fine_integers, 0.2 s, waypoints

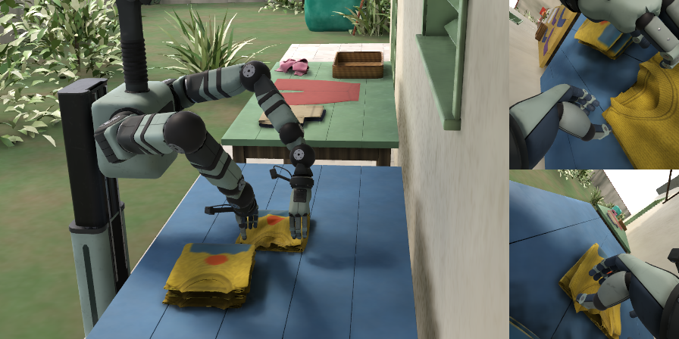R 357 -86 856, 0 16 -99, -1 99 16, 37, tips 12 14 105, 17 64 105, 4 64 105, -10 65 102. L 498 -79 859, 0 15 -99, -1 99 15, 37, tips 12 -14 105, 17 -64 106, 3 -64 105, -11 -64 102. Base. Camera 688 -1735 1640, -17 93 -34, 99 16 -4
35681,-8554,85564,181,-31293,-2520,3735,1233,1418,10460,1722,6380,10528,354,6444,10491,-1029,6487,10211,49754,-7886,85925,-101,31306,2314,3728,1234,-1422,10454,1740,-6393,10551,342,-6427,10530,-1070,-6427,10218,0,0,0

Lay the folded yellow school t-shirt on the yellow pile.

35738,-8448,84449,187,-31313,-2628,3734,1214,1338,10465,1724,6374,10531,350,6410,10541,-1031,6469,10208,49761,-8194,84619,-60,31255,2515,3734,1247,-1425,10455,1737,-6346,10528,344,-6434,10526,-1067,-6433,10214,0,-12,0
